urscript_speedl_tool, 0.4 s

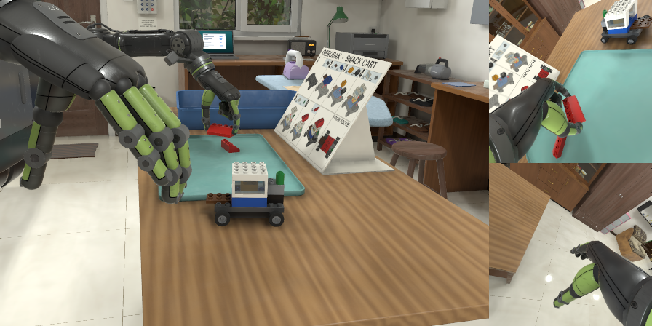R -111 133 366, 1 100 0, 100 -1 -4, 96, tips 15 -12 123, 21 106 124, 4 106 125, -13 107 122, -28 104 102. L -51 285 1155, 0 100 0, -91 0 42, 39, tips 15 -10 124, 15 -84 125, 6 -45 63, -10 -42 56, -22 -42 51. Base. Camera 1180, 1 31 95, 100 -2 0

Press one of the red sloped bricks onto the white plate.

speedl(in_tool([-0.001, 0.001, 0.001, 0.00, 0.00, 0.00]), a=5) # right
rq_move(0) # right
set_thumb([0.000, 0.000, 0.000]) # right
set_index([0.000, 0.000, 0.000]) # right
set_middle([0.000, 0.000, 0.000]) # right
set_ring([0.000, 0.000, 0.000]) # right
set_little([0.000, 0.000, 0.000]) # right
speedl(in_tool([0.188, -0.208, -0.067, 0.01, -0.01, 1.08]), a=5) # left
rq_move(192) # left
set_thumb([0.000, 0.000, 0.000]) # left
set_index([0.000, 0.000, 0.000]) # left
set_middle([0.000, 0.000, 0.000]) # left
set_ring([0.000, 0.000, 0.000]) # left
set_little([0.000, 0.000, 0.000]) # left
set_base([0.000, 0.000, 0.000])
